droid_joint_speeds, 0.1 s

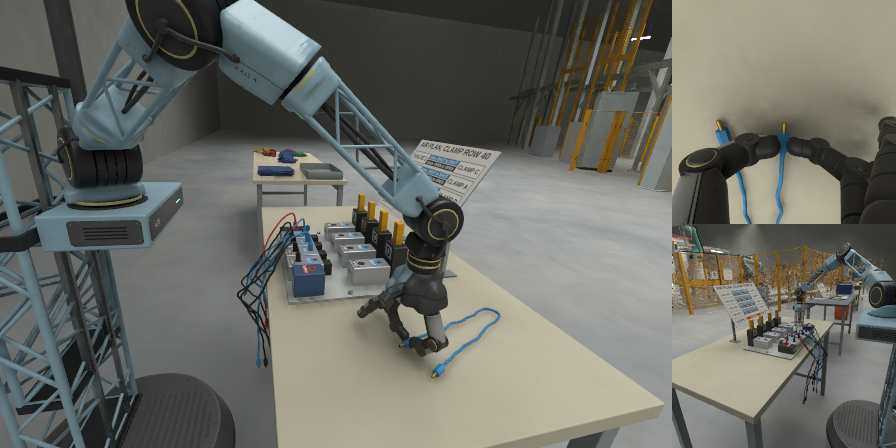R joints 54 58 37 88 -40 50 -113, 709 -367 878, 0 3 -100, -35 94 3, 6, tips 0 -16 157, 30 118 163, 0 13 159, -30 120 161. Torso joints 553. Base. Camera 417 -839 1309, 24 92 -32, 97 -23 5

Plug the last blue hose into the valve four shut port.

[0.03, -0.25, 0.10, 0.04, 0.12, 0.03, 0.04, 1.00, 0.000, 0.000, 0.000, 0.000, 0.000, 0.000, 0.000, -0.010, 0.000, 0.000, -0.008, 0.012, -0.001, 0.000, 0.000, 0.00]
